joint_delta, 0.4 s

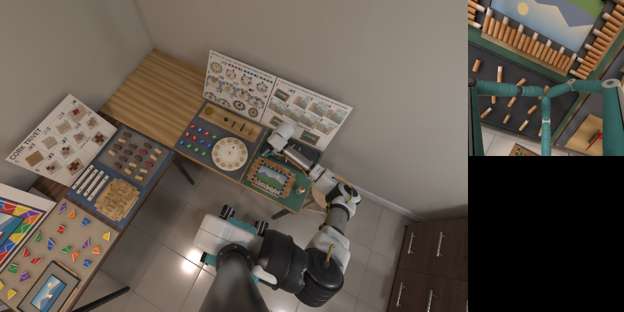R joints 54 21 -81 92 56 -85 -11, 536 -3 19, 0 2 -100, 16 99 2, 3, tips 0 -11 167, 5 4 167, -5 4 168. Torso joints 485. Camera 30 18 1178, 33 14 -93, 39 -92 0

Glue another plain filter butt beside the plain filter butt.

R416609493751432536596497t500503498i496497497m504496497
